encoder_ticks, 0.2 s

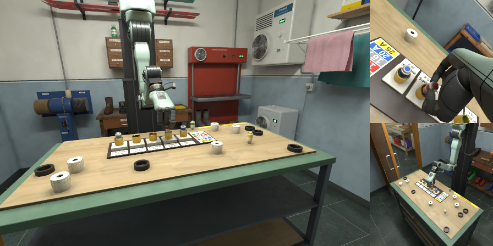R joints -1 0 126 3 -89 -4, 536 37 74, 0 0 -100, 100 9 0, 7, tips 22 37 128, 24 73 130, 8 54 76, -13 51 68. Torso joints 685. Base. Camera 1236 -121 300, -91 31 -27, 32 95 -2
2036,2048,3484,2077,1031,2007,7,22,37,128,24,73,130,8,54,76,-13,51,68,685,0,0,2048

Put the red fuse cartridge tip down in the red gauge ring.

2036,2037,3470,2077,1059,2006,0,23,41,127,25,67,128,8,53,76,-13,50,68,685,0,0,2048
